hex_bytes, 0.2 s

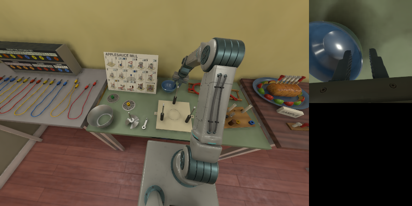R 174 601 602, -20 98 3, 96 20 -17, 29. Base. Camera 651, 0 81 59, 100 0 0

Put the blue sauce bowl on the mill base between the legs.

8007FF805800800800FF3800800800
